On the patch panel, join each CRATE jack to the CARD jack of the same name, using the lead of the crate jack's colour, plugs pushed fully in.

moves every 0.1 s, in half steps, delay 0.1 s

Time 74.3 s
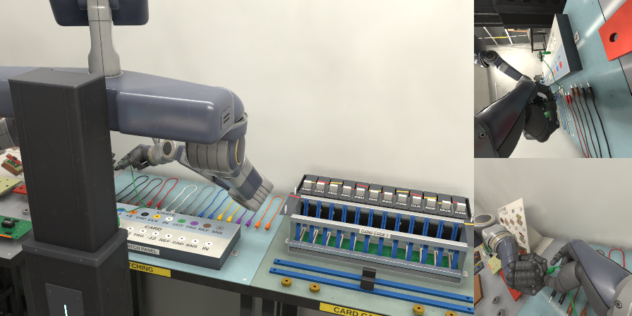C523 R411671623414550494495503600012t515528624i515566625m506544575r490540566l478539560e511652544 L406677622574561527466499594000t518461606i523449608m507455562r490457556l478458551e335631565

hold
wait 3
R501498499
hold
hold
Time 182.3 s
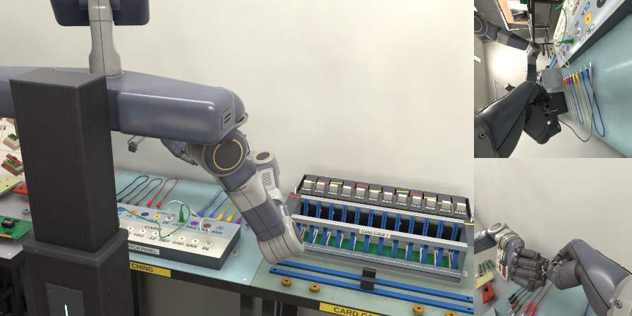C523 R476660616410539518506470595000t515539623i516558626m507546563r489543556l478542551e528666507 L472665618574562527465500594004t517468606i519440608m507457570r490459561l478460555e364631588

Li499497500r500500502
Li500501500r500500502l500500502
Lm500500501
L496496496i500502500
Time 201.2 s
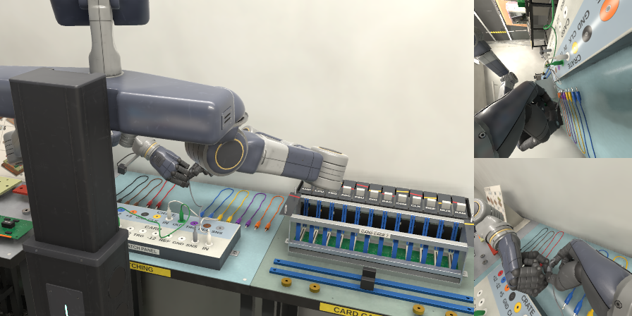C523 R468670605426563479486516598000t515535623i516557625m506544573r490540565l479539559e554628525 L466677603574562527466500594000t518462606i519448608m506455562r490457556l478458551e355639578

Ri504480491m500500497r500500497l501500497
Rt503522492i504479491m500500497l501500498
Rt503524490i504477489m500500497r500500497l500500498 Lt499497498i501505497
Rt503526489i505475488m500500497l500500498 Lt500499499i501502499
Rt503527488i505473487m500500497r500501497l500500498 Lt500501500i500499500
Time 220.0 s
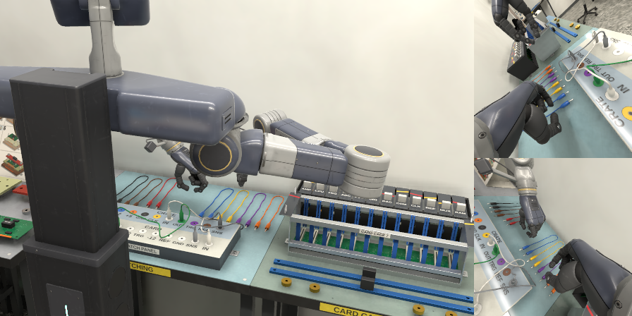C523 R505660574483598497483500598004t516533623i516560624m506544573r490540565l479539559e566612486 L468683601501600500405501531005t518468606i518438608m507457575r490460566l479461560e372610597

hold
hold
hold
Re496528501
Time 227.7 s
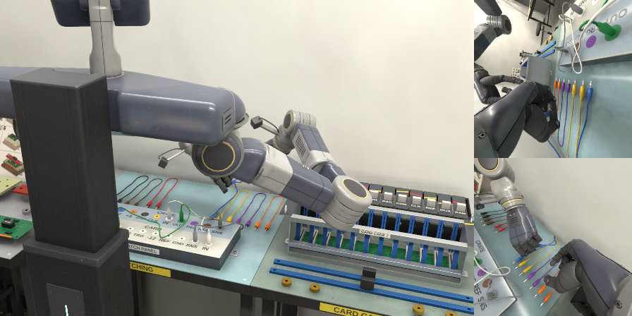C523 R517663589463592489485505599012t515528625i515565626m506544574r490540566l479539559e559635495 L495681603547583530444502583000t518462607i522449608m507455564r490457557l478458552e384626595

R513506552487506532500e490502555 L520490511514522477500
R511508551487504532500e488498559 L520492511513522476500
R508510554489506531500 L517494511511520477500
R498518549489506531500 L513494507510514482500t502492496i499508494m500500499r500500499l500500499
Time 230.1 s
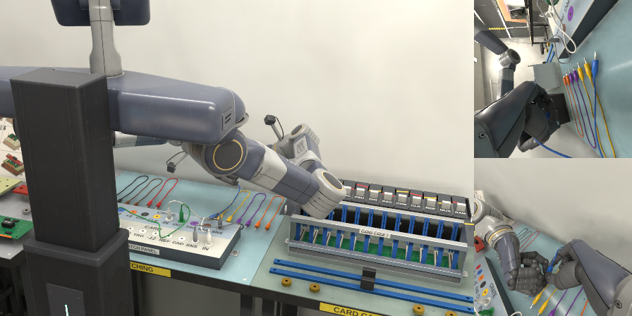C523 R505670610426564479486516598001t515535624i516559625m506544574r490540565l479539559e551641517 L503677608574561526466500594000t519462607i519449608m507455563r490457556l478458551e388638591

Rt502523490i504476489m500500497r500500497
Rt503524490m500500497r500500497l501501497
Rt503523491m500500497
R499498499t503522491i504478490m500500497r500500497
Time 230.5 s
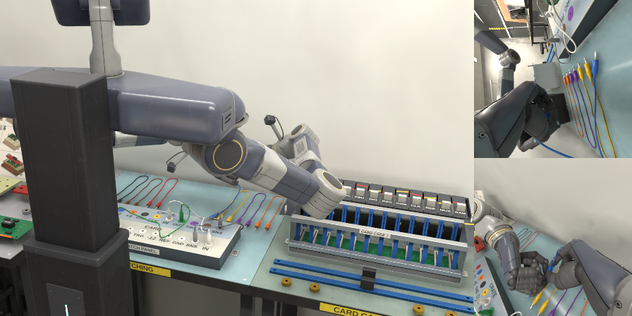C523 R505670610426564479487516598000t515537624i516557625m506544571r490540562l479539556e551641517 L503677608574561526466500594000t519462607i519449608m507455563r490457556l478458551e388638591

Rt503521492i503479491m500500497r500500497l500500498
Rt503519493i503481492m500500497l500500498
Rt503518494i503482493m500500497r499501498
Rt503516494i503483493m500500497l500501499
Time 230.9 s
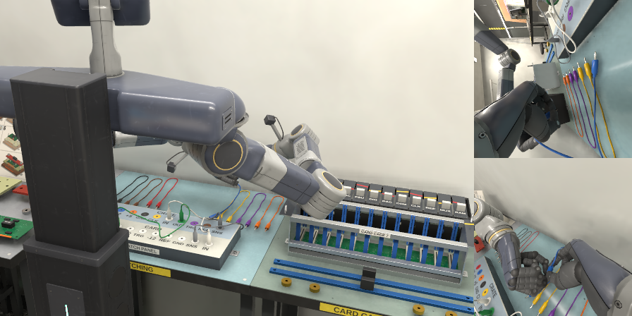C523 R505670610426564479487516598000t514537624i516557625m506544567r491540558l479540553e551641517 L503677608574561526466500594000t519462607i519449608m507455563r490457556l478458551e388638591

Rt503515495i503485495m500500497r500501499l500501499
Rt502513496i502487496m500501498r500501499 Lt500492496
Rt503521492i504479491r500502499l500501499 Lt500496498i501504497
Rt504528488i505472486 Lt500501500i500499500
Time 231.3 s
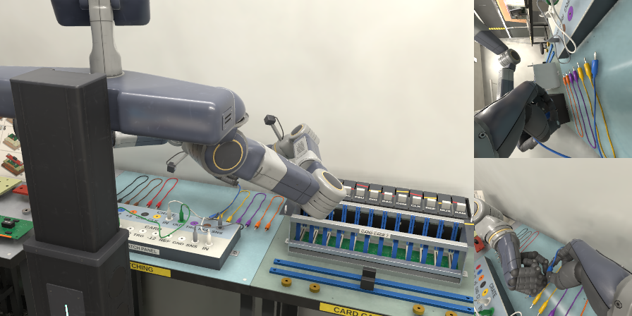C523 R505670610426564479487516598000t514537624i516557626m507545563r490541557l479541552e551641517 L503677608574562526466500594000t519462607i519449608m507455563r490457556l478458551e388638591

Rt505529487i506471486 Lt500502500i500498500
Lt500503500i499497500
Lt500504500i499496500
Rr500500499 Lt500506501i499491500m500501503r500501502l500501502
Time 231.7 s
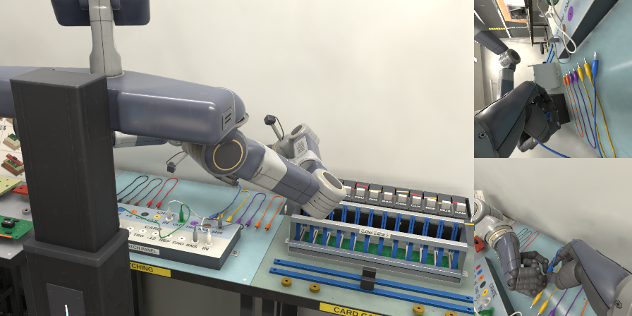C523 R505670610426564479487516598000t512537624i516557625m507545563r490543556l478542551e551641517 L503677608574561526466500594000t519464607i519446608m507455563r490457556l478458551e388638590

Lt499503500m500501507r500503504l500501503
Lm500502507r500502506l501503504
Lm499500506r500501504l501501505
Lm499500505r500500502
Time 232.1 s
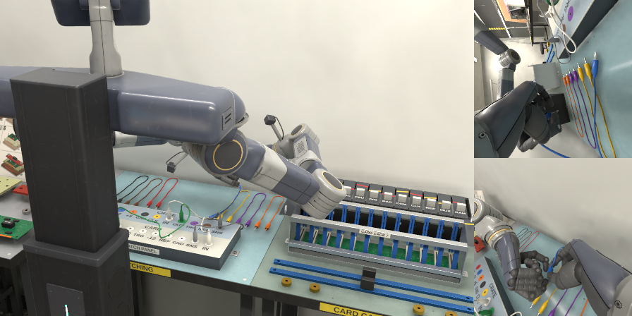C523 R505670610426564479487516598000t512537624i516556625m507545563r490543556l478542551e551641517 L503677608574561526466500594005t518468607i518438608m507457570r490460561l478461554e388638591

Lr500500502l501500503
Lr500500502l500500502
L492492494r500500502l500500502
L480482491r500500502
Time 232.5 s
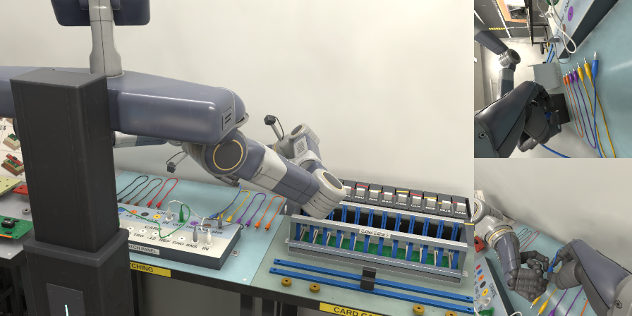C523 R505670610426564479487516598000t512537624i516556625m507545563r490543556l478542551e551641517 L503677608574561526466500594006t518468607i518438608m506457573r490459563l478461558e388638591

L468468487r500500502e465486504
L459454484e456480504
L460454486e460480503
L469464489
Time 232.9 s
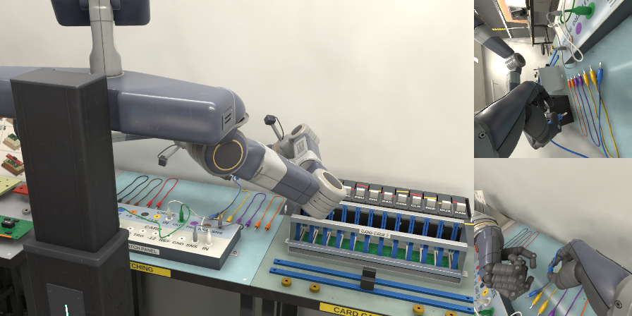C523 R505670610426564479487516598000t512537624i516556625m507545563r490543556l478542551e551641517 L496669605574561527466500594006t518468607i518438608m506457573r490459565l478461559e381635591

L482478493
L493490496
hold
hold
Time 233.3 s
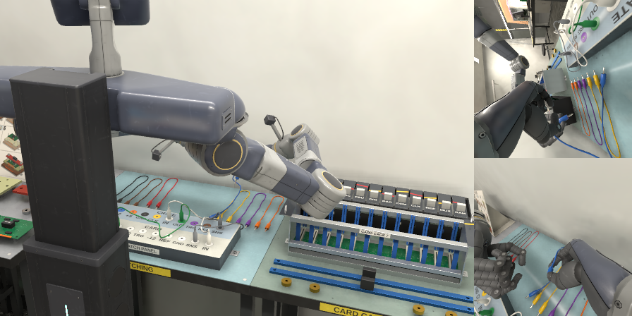C523 R505670610426564479487516598000t512537624i516556625m507545563r490543556l478542551e551641517 L493666604574561526466500594006t518468607i518438608m506457573r490459565l478461559e376633591

hold
L497502497499496504500
L497504497496492510500
L496506496491486514500
L494510491489482520500
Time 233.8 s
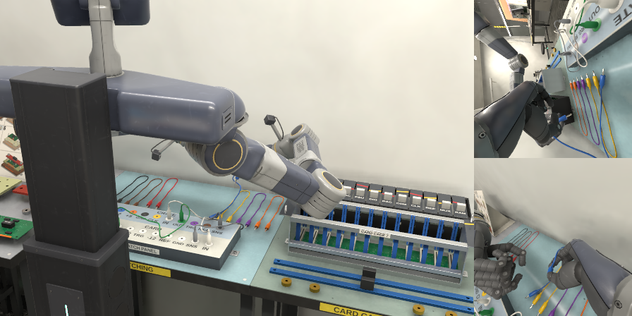C523 R505670610426564479487516598000t512537624i516556625m507545563r490543556l478542551e551641517 L492666604571564528463500593006t518468607i518438608m506457573r490459565l478461559e376632592

L494512491489478523500
L494514491487478524500e511458517
L493514493486478523500e514458517
L494514494486478523500
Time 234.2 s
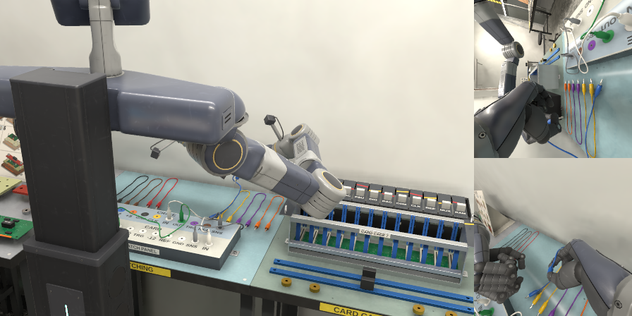C523 R505670610426564479487516598000t512537624i516556625m507545563r490543556l478542551e551641517 L491670603555578531449501586006t518468607i518438608m506457573r490459566l478461559e377624595

L494516491484478521500
L493518493483476520500
L493518493483476520500
L493520493483476520500
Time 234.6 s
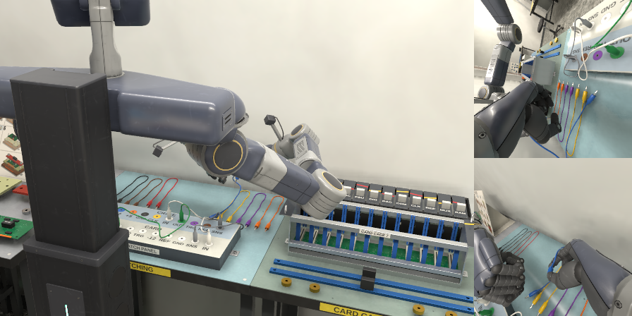C523 R505670610426564479487516598000t512537624i516556625m507545563r490543556l478542551e551641517 L489674602536589529435502576006t518468607i518438608m506457573r490459566l478461559e381617597

L494520491483476517500
L493522493482476515500e521488504
L493524493480476514500e517490503
L493526493482474513500
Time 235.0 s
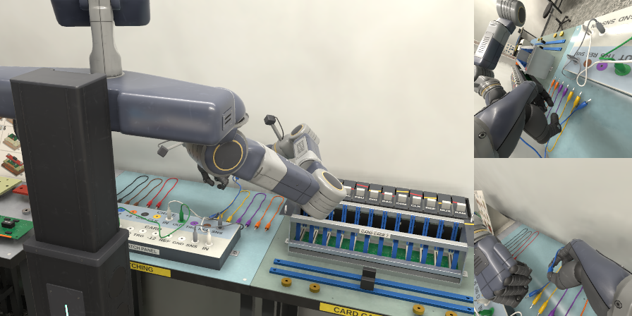C523 R505670610426564479487516598000t512537624i516556625m507545563r490543556l478542551e551641517 L487679600519596521422501563006t518468607i518438608m506457573r490459566l478461559e384614598

L490528493482472513500
L490530493483474511500
L492530491483474508500
L492528491483474508500
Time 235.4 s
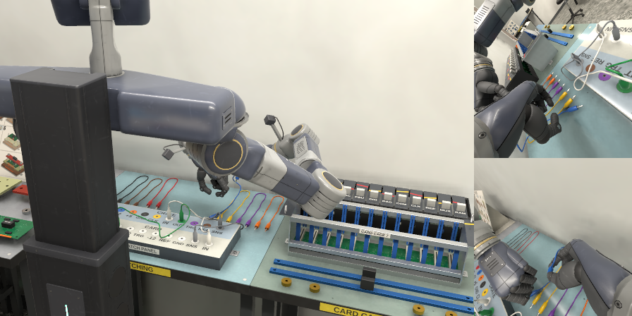C523 R505670610426564479487516598000t512537624i516556625m507545563r490543556l478542551e551641517 L485685599507599511412501548006t518468607i518438608m506457573r490459566l478461559e386614598

L493522493487480507500
L496514496493488504500
hold
L499500499500498500500
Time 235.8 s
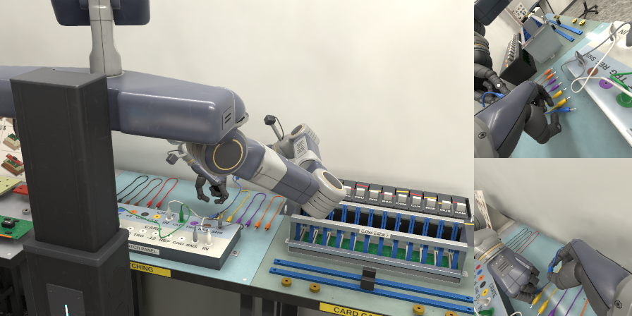C523 R505670610426564479487516598000t512537624i516556625m507545563r490543556l478542551e551641517 L484691597500600500405500532006t518468607i518438608m506457573r490459566l478461559e387615598

hold
hold
hold
L497500494499508499500e506504500
L496504490499514499500e504510499
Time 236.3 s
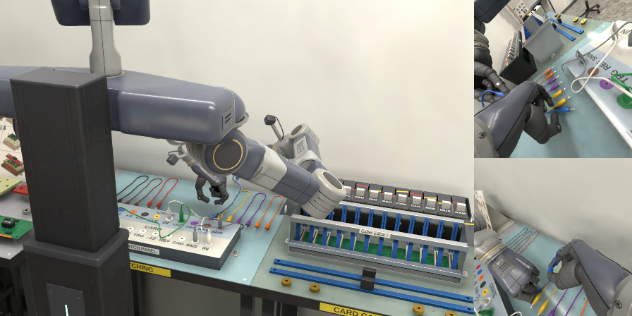C523 R505670610426564479487516598000t512537624i516556625m507545563r490543556l478542551e551641517 L484691597500600500405500531006t518468607i518438608m506457573r490459566l478461559e387615598

L494508486500522500500
L493510484500530500500
L493512482500536500500
L492512480500536500500
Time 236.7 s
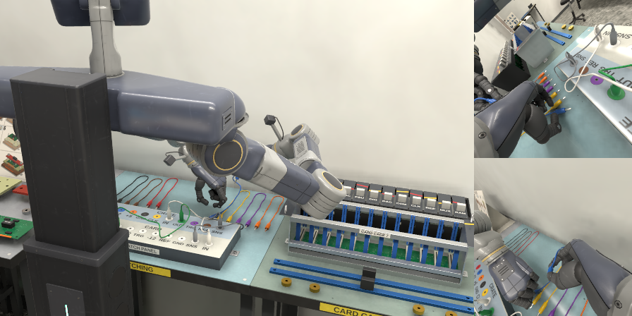C523 R505670610426564479487516598000t512537624i516556625m507545563r490543556l478542551e551641517 L483693595500600500411501546006t518468607i518438608m506457573r490459566l478461559e388619598

L492514480500534500500
L493516482500532500500e525510497
L494524486500524500500
L496532493500514500500
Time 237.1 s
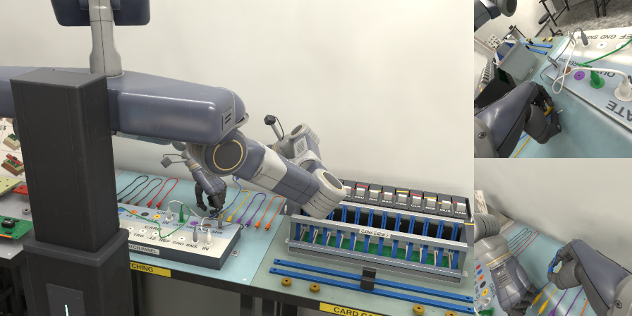C523 R505670610426564479487516598000t512537624i516556625m507545563r490543556l478542551e551641517 L482696590500600499426501568006t518468607i518438608m506457573r490459566l478461559e393623597

L497528494500506500500
L497518497
L499508499
hold
